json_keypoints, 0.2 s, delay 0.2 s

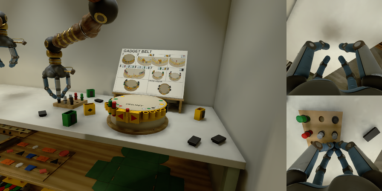R 586 90 64, 0 0 -100, -70 72 0, 13, tips 0 -16 180, 16 0 180, 0 16 180, -17 0 180. L 640 520 215, 0 0 -100, 0 -100 0, 50, tips 0 35 179, 34 0 178, 0 -35 179, -35 0 179. Base. Camera -138 -578 303, 95 21 -25, 23 -97 4
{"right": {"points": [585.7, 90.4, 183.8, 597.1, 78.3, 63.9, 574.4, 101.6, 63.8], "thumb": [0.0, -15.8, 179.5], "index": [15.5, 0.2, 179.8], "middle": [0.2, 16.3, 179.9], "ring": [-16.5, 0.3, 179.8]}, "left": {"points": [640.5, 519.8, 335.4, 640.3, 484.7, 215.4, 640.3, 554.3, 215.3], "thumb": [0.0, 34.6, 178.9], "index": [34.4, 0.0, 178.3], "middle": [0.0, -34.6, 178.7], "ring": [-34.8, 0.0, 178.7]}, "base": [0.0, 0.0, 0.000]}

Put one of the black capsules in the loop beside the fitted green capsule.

{"right": {"points": [584.9, 88.7, 208.0, 591.7, 80.8, 88.1, 577.8, 95.3, 88.0], "thumb": [0.0, -2.8, 171.5], "index": [-2.5, 0.2, 167.8], "middle": [0.2, -3.7, 167.9], "ring": [2.5, 0.3, 167.8]}, "left": {"points": [640.6, 519.7, 335.5, 640.3, 484.5, 215.6, 640.3, 554.3, 215.4], "index": [34.7, 0.0, 178.5], "middle": [0.0, -34.9, 178.4], "ring": [-35.1, 0.0, 178.5]}, "base": [0.1, 0.1, 0.000]}
